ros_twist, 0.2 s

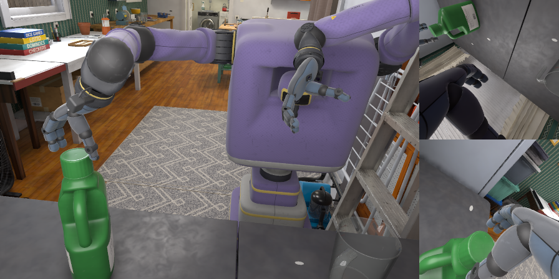R 589 -487 300, 0 1 -100, -30 -95 -1, 77, tips 17 -6 106, 26 86 106, 7 86 106. L 478 -13 371, 77 52 -37, -34 83 44, 83, tips 17 20 99, 26 -101 101, 7 -101 101. Camera 1070 -185 579, -89 -8 -44, -11 99 4

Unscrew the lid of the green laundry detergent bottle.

right_twist: {linear: {x: 0.000, y: 0.001, z: -0.081}, angular: {x: 0.00, y: 0.00, z: 0.00}}
right_gripper: {position: 0.073}
right_thumb: {thumb_x: 0.000, thumb_y: 0.005, thumb_z: 0.000}
right_index: {index_x: 0.000, index_y: -0.004, index_z: 0.000}
right_middle: {middle_x: 0.000, middle_y: -0.008, middle_z: 0.000}
left_twist: {linear: {x: 0.000, y: 0.000, z: 0.000}, angular: {x: 0.00, y: 0.00, z: 0.00}}
left_gripper: {position: 0.083}
left_thumb: {thumb_x: 0.000, thumb_y: 0.000, thumb_z: 0.000}
left_index: {index_x: 0.000, index_y: 0.000, index_z: 0.000}
left_middle: {middle_x: 0.000, middle_y: 0.000, middle_z: 0.000}
